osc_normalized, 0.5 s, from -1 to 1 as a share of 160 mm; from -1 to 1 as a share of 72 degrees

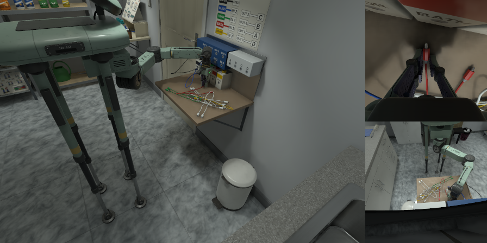R 808 54 819, 8 2 -100, 18 -98 -1, 13. Base. Camera -9 -960 1495, 41 66 -63, 86 -51 2

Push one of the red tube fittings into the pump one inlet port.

[-0.068, -0.007, 0.497, 0.000, -0.002, -0.022, 1.00, 0.000, 0.000, 0.000]
